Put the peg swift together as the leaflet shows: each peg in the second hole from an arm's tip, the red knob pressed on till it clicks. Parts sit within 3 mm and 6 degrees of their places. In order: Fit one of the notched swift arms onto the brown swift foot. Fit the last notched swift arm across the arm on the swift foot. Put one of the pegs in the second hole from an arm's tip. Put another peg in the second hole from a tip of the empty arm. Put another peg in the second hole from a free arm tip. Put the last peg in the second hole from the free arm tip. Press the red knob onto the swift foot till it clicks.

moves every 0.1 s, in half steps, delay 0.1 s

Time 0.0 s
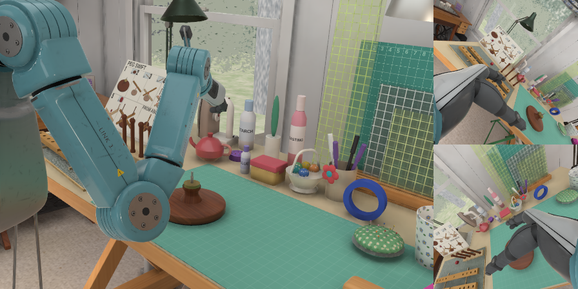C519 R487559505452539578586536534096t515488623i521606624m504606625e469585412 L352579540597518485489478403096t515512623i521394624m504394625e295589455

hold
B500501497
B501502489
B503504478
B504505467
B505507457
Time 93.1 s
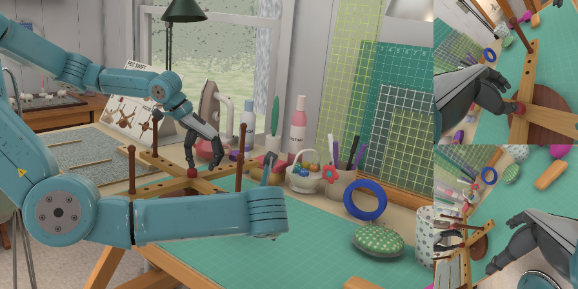C519 R515601449450522584572564526096t515488623i521606624m504606625e450574391 L493609529499600500400499509035t515478625i524428625m506428626e403559560

L482492501t501499500
L472496503t499503500
L470504503
L478514502
L490526502
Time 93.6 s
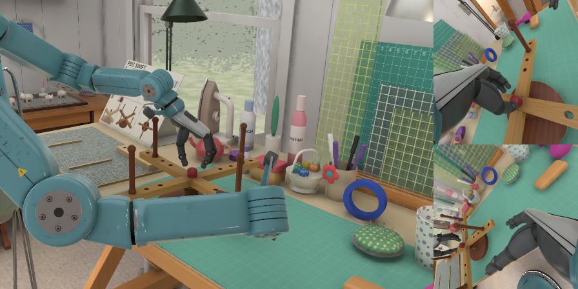C519 R516601449450522584572564526096t515488623i521606624m504606625e450573391 L488609530500600500400500508035t516478625i524428625m506428626e398560564

L498526500t500494500i500505500m500505500
L500520500
L500512500t500494500i500505500m500505500
L500506500t500494500i500505500m500506500
Lt500500499i500505500m500506500
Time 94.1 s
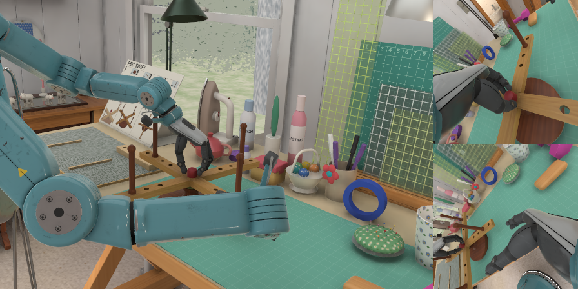C519 R516601449450522584572564526096t515488623i521606624m504606625e450573391 L487614530500600500400500509025t516473625i524433625m506433626e397562563

Li500505500m500501500
Lt500495499i500501500m500502499
Lt500490498i500501499m500503498
Lt501487498i499502499m500505498
Li499504498
Li499504499
L502498500t500489497
L500496500
Lm500506498
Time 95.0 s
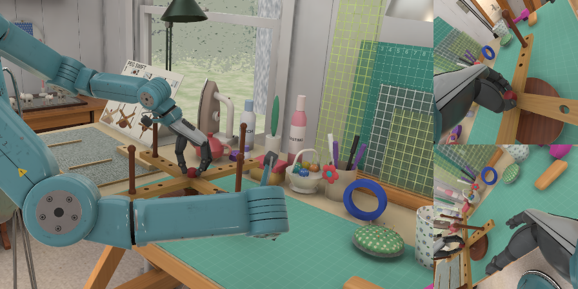C519 R515601449450522584572564526096t515488623i521606624m504606625e450573391 L487614530500600500400500508021t516471625i524435625m506435625e397562563

L502496500t500488497i499505499
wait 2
Lt500491498i500504499m500505498
L502496500500498500500t500497499i500501499m500502499
Lt500501500i500499500m500499500
Lt500501500i500498500m500498500
Lt500501500i500497500m500497500
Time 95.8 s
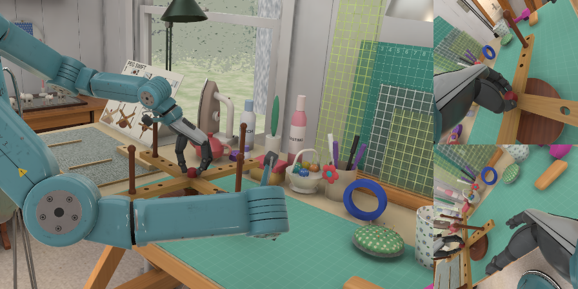C519 R516601449450522584572564526096t515488623i521606624m504606625e450573391 L487613530500600500400500508023t515473625i524435625m506434626e397562563

Lt500501500i500497500m500497500
L498496500t500505499i500494500m500495500
L498488500t500511499i500490500m500490500
L498472500t500509500m500492500
L500454500t500501500i500499500m500500499
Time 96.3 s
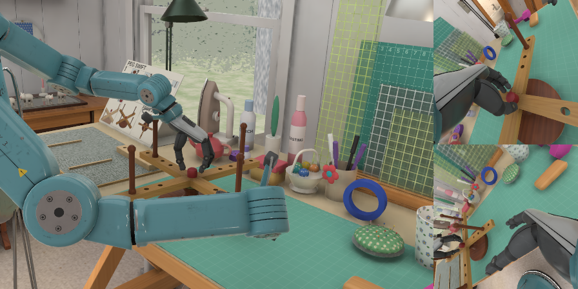C519 R516601449450522584572564526096t515488623i521606624m504606625e450573391 L487611530500600500400500508039t515480624i524426625m506426626e397561563

L500436500t500502500i500497500m500498500
L496422501500502500500t500503500i500497500m500497500
L487420508503506495500e497464529
L477422516505510493500i500498500
L462432525506516489500m500499500
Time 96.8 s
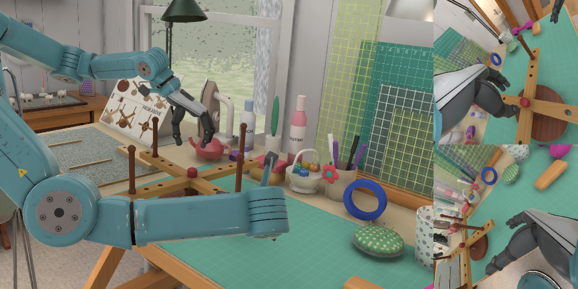C519 R516601449450522584572564526096t515488623i521606624m504606625e450573391 L485592531503600501401502510048t515485624i524422625m506421625e398555568

L451442531509522484500
L441450535511524484500
L440452537511526482500
L440454537511526482500
L440454537511526482500
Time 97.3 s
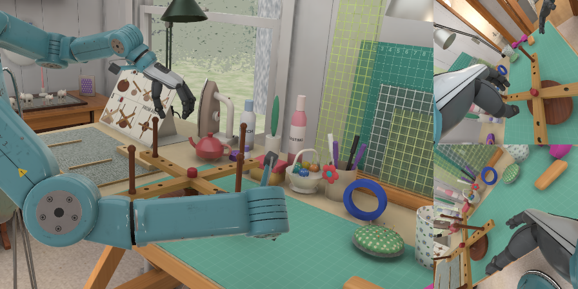C519 R516601449450522584572564526096t515488623i521606624m504606625e450573391 L472577540519598508406515531049t515485625i524421625m506421625e382548581

L444456537511524484500
L451460533510522486500
L464472525506516491500
L479482516505510493500
L489492506
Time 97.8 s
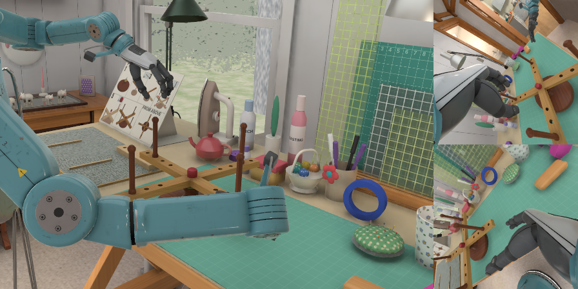C519 R515601449450522584572564526096t515488623i521606624m504606625e450573391 L460567548533594512417524550049t515485625i524421625m506421625e362538589

hold
L500500500500500500500
hold
hold
hold
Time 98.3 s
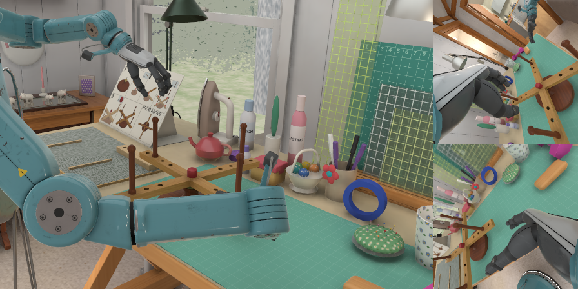C519 R516601449450522584572564526096t515488623i521606624m504606625e450573391 L459566549535593512418524551049t515485625i524421625m506421625e360536589

hold
hold
hold
hold
hold
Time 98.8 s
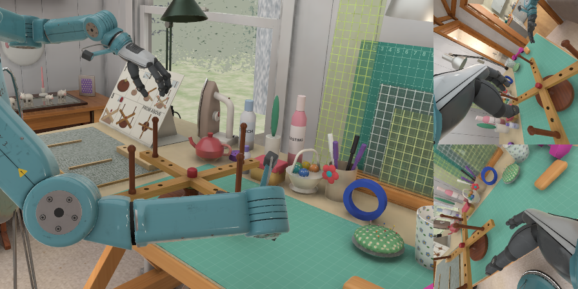C519 R516601449450522584572564526096t515488623i521606624m504606625e450573391 L459567549535593512417524551049t515485625i524421625m506421625e360536589

done
